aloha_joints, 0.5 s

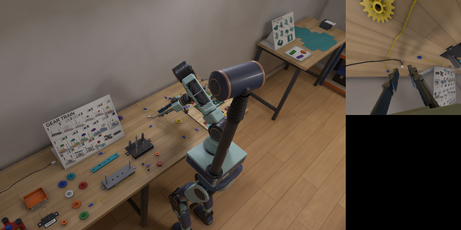R joints -8 55 -38 121 108 71 25, 529 -21 72, 51 52 -68, -71 70 0, 32. Torso joints 394. Base. Camera -437 882 1384, 48 -52 -71, -66 -75 9
[-0.140, 0.952, -0.660, 2.118, 1.881, 1.235, 0.437, 0.23, 0.394, 0.000, 0.000, 0.000]

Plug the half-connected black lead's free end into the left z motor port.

[-0.169, 0.937, -0.638, 2.134, 1.956, 1.182, 0.482, 0.23, 0.394, 0.000, 0.000, 0.000]
